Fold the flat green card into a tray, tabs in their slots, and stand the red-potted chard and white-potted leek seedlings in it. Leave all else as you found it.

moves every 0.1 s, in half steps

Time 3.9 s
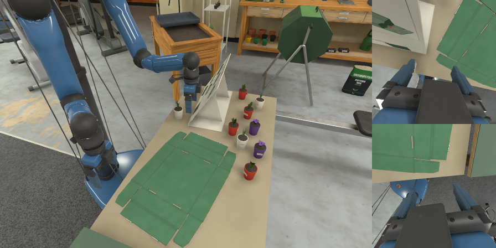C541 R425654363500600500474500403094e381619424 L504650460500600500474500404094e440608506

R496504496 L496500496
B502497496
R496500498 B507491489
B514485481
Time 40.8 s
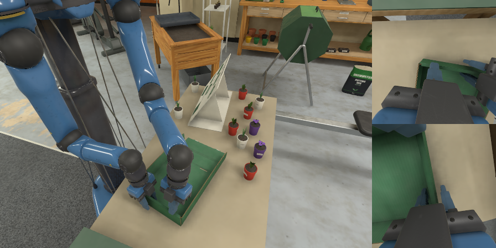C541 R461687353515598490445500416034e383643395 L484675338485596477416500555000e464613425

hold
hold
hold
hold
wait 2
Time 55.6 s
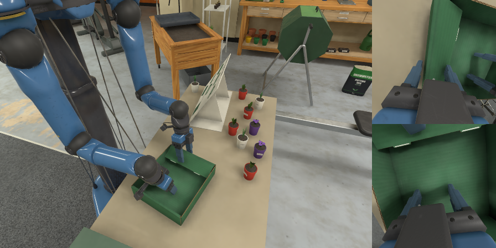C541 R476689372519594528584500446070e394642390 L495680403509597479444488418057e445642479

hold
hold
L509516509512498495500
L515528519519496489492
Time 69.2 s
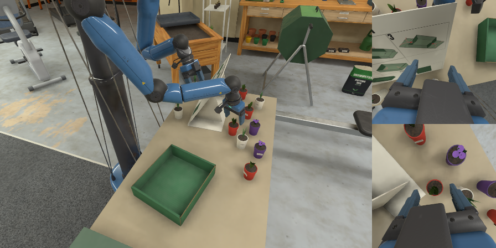C541 R558670454520596519568500427078e464610429 L513638482535589470435500424078e433614546

R500562500500502500500
R496532498500502500473
R496514500 L494502495
R496506498
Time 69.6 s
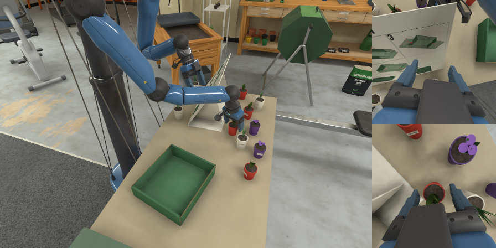C541 R558679454520596519567500426078e466609429 L513638482535589470435500424078e433614546

R496502498
hold
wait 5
R496500500
hold
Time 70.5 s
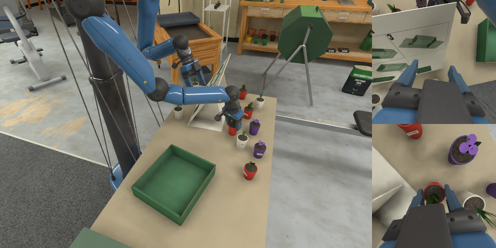C541 R558679454520596519567500426053e466609429 L513638481535589470435500424078e433614546

hold
hold
R491478491500502500500 L521468475497496496500
R485458481500504500500 L549434455496492494500
R481454471501506498500 L558422446496492494500
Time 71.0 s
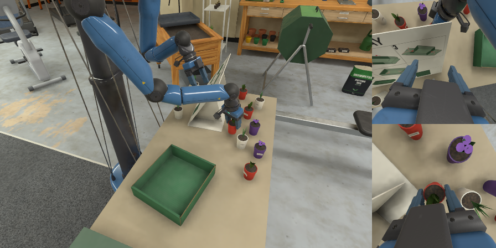C541 R557674453521596518566500425053e463610428 L518630477538587470438500422078e441618539

R476462463501510498500 L560426443496494494500
R470470454500512500500 L562440439495500493500
R464476446500514500500 L562458439494508490500
R462480445500514500500 L558484446495520488500
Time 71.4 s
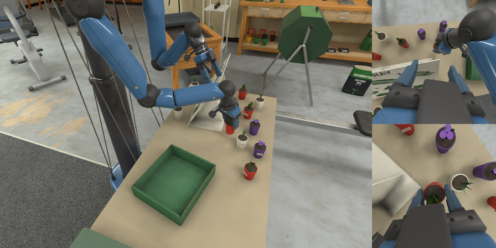C541 R551667443523596516559500420053e455614425 L533617465543584466437500422078e460621522

R460480446500514500500 L558504455496532487500
R461480445500514500500 L555514465498536490500
R463480444500514500500 L552516477500536491500
R463480444500514500500 L549518487504536493500
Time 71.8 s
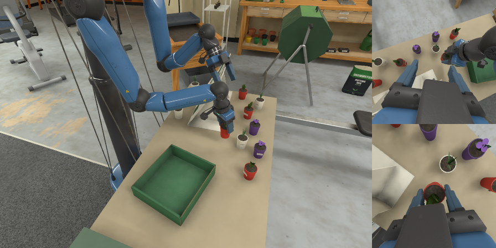C541 R544663433524596514552500414053e446617422 L544618458540580455422504438078e467620517

R461482443500516500500 L547518495505536494500
R461490443500516500500 L543518504507536495500
R460498442499514502500 L540518513509536496500
R460502442499514502500 L539518520511536496500
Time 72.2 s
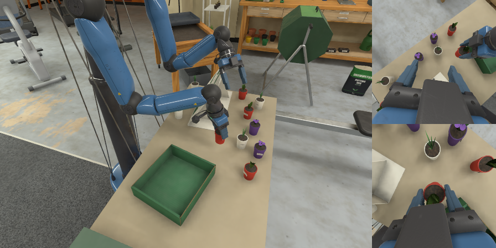C541 R535660419526596511540500408053e439619420 L556623458528581449407510465078e477619514

R461500440500514500500 L539520524511536496500
R461502440500514500500 L538522532511536496500
R461502440500514500500 L537522538513536496500
R458502441500516500500 L535522546513534496500
